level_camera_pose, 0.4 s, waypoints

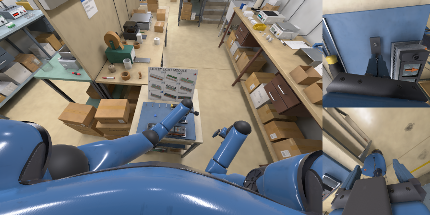R 414 746 208, 0 100 0, 79 0 -61, 94. L 162 788 382, 0 100 0, -35 0 -94, 7. Base. Camera 845, 0 84 54, 100 0 0
R604687302500600500579500439094 L541697345500600500465500406007 B500500500

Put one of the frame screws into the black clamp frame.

L541684342500600500474500403000
